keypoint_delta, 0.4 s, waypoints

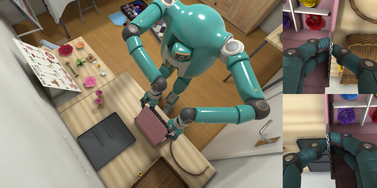R 79 892 327, -23 96 -18, 63 0 -78, 0, tips 0 -9 145, 12 5 146, -12 7 146. L 201 893 175, -22 96 -20, 65 -1 -76, 0, tips 0 8 145, 12 -6 146, -12 -7 146. Base. Camera 1050, 6 90 43, 100 -7 0

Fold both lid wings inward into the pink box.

R559559544435455448433453447t500514493i500490495m500490496 L555560546436454447435452446t500485493i500510495m500511495 B500500500
